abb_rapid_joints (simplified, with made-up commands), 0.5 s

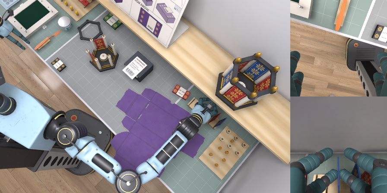R joints 105 107 -109 89 -93 28 -92, 483 -673 156, 81 -23 -53, -28 -96 0, 16, tips 19 -16 131, 19 16 131, -19 7 129, -19 -8 128. L joints 13 92 6 133 -76 102 -45, 326 321 190, 0 0 -100, 0 -100 0, 112, tips 19 66 131, 19 -66 131, -19 -66 131, -19 66 131. Torso joints 633. Base. Camera 121 -524 1154, 25 13 -96, 47 -88 0
T_ROB_R: MoveAbsJ [105.3,106.9,-108.7,89.2,-93.1,28.2,-91.5], v10, fine, tool0;
T_ROB_R: g_MoveTo 15.8;
T_ROB_R: Set_thumb [18.7,-16.0,131.4];
T_ROB_R: Set_index [18.6,16.0,131.0];
T_ROB_R: Set_middle [-18.6,7.4,128.7];
T_ROB_R: Set_ring [-18.6,-7.8,128.3];
T_ROB_L: MoveAbsJ [13.1,91.8,5.7,133.1,-75.6,102.4,-45.4], v10, fine, tool0;
T_ROB_L: g_MoveTo 111.7;
T_ROB_L: Set_thumb [18.6,66.1,131.1];
T_ROB_L: Set_index [18.6,-66.1,131.0];
T_ROB_L: Set_middle [-18.6,-66.1,131.0];
T_ROB_L: Set_ring [-18.6,66.1,131.0];
Set_torso [632.8];
Set_base [0.0,0.0,0.0];

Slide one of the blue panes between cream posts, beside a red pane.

T_ROB_R: MoveAbsJ [105.8,124.0,-102.1,108.4,-91.5,36.3,-97.7], v200, fine, tool0;
T_ROB_R: g_MoveTo 15.9;
T_ROB_R: Set_thumb [18.7,-16.6,131.5];
T_ROB_R: Set_index [18.6,16.7,131.1];
T_ROB_R: Set_middle [-18.6,1.0,125.9];
T_ROB_R: Set_ring [-18.6,-1.5,125.5];
T_ROB_L: MoveAbsJ [12.7,92.4,5.8,133.0,-75.3,101.8,-45.6], v10, fine, tool0;
Set_base [-0.1,-0.2,0.0];
